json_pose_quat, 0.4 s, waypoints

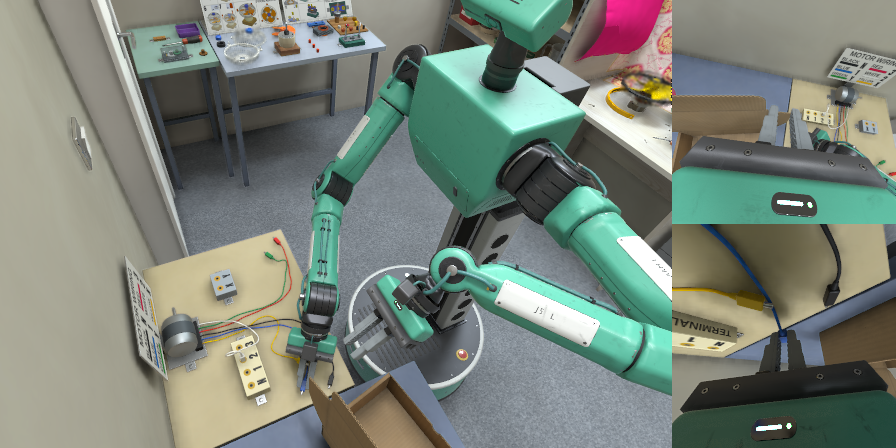R 611 245 43, 41 50 -76, -80 60 -4, 10. L 558 342 382, 77 0 -64, 1 -100 1, 17. Base. Camera 750 586 1034, -32 -58 -75, -90 43 5
{"right": {"position": [0.611, 0.245, 0.043], "rotation": [0.314, -0.426, 0.837, 0.138], "gripper": 0.010}, "left": {"position": [0.558, 0.342, 0.382], "rotation": [0.001, 0.905, 0.007, 0.426], "gripper": 0.017}, "base": [0.000, 0.000, 0.000]}

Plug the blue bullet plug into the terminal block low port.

{"right": {"position": [0.604, 0.230, 0.074], "rotation": [0.297, -0.594, 0.746, 0.036], "gripper": 0.000}}
